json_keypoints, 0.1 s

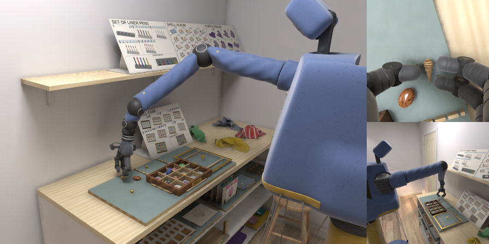R 890 102 54, 7 17 -98, 87 -49 -3, 20, tips 0 -22 159, 15 21 160, -15 20 160. Base. Camera -80 1105 772, 50 -81 -30, -85 -53 3
{"arm": {"points": [882.1, 81.4, 171.7, 873.0, 112.0, 54.4, 907.6, 92.6, 53.3], "thumb": [0.0, -21.6, 158.5], "index": [15.2, 20.6, 160.4], "middle": [-15.2, 20.4, 160.0]}, "base": [0.0, 0.0, 0.000]}

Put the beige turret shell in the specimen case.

{"arm": {"points": [881.1, 79.6, 169.4, 872.8, 110.8, 52.1, 907.5, 91.1, 51.2], "thumb": [0.0, -21.7, 158.5], "index": [15.2, 20.1, 160.5], "middle": [-15.2, 20.6, 160.3]}}
